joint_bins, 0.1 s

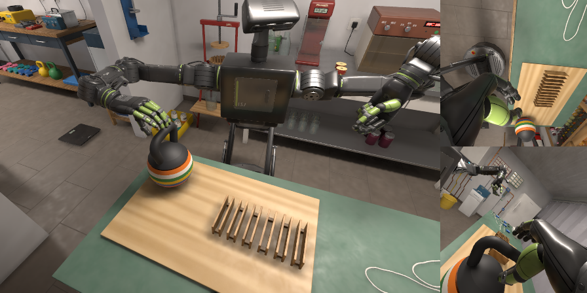R joints 122 81 -108 96 -18 71 108, 403 -280 236, 13 56 -82, 11 81 58, 83, tips 15 -2 124, 21 96 125, 4 96 125, -12 96 122, -27 96 106. L joints 152 85 -110 113 -51 94 -16, 359 296 289, 51 -80 -33, 24 -23 94, 12, tips 15 -33 124, 24 -61 126, 7 -61 125, -10 -40 66, -22 -40 59. Torso joints 283. Base. Camera 889 18 637, -73 -15 -67, -19 98 -1

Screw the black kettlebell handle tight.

129 133 129 136 126 126 132 220 128 128 128 128 128 128 128 128 128 128 128 128 128 128 128 128 128 128 128 128 128 128 34 128 128 128 128 128 128 128 128 128 128 128 128 128 128 128 128 128 128 128
